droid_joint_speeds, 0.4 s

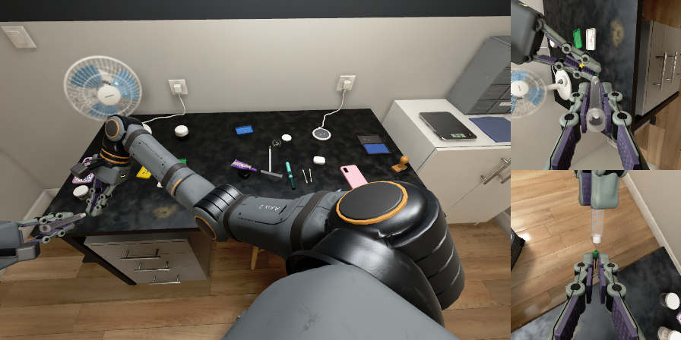R joints 48 -5 56 40 -97 -101, 637 -15 975, 1 68 -73, 93 27 26, 5. L joints 26 -4 97 38 -92 53, 605 49 1019, 37 -66 -65, -47 47 -75, 14. Torso joints 749. Camera 108 -58 1481, 45 -50 -74, -74 -67 0

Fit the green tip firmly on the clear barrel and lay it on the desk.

[0.00, 0.00, 0.00, 0.00, 0.00, 0.00, 1.00, 0.00, -0.04, -0.06, -0.04, 0.05, -0.04, 0.92, 0.000]
